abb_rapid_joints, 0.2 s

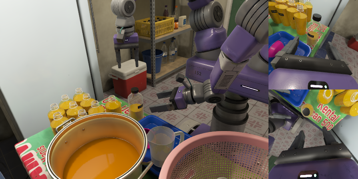R joints 3 16 -17 117 -21 43 128, 378 -318 241, 0 0 -100, 75 -66 0, 62. L joints -11 75 7 125 147 61 -32, 361 -176 104, 39 -84 -37, -91 -42 0, 94. Torso joints 144. Camera 858 252 539, -58 -65 -49, -72 69 -6
T_ROB_R: MoveAbsJ [2.7,16.2,-16.9,116.9,-21.2,42.9,127.8], vmax, fine, tool0;
T_ROB_R: g_MoveTo 62.1;
T_ROB_L: MoveAbsJ [-11.3,74.6,6.8,124.6,146.7,61.0,-31.6], vmax, fine, tool0;
T_ROB_L: g_MoveTo 94.0;
Set_torso [144.5];

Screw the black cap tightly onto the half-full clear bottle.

T_ROB_R: MoveAbsJ [2.9,16.0,-17.0,116.8,-21.2,43.2,127.5], vmax, fine, tool0;
T_ROB_L: MoveAbsJ [-11.3,74.6,6.8,124.5,146.6,60.9,-31.6], vmax, fine, tool0;
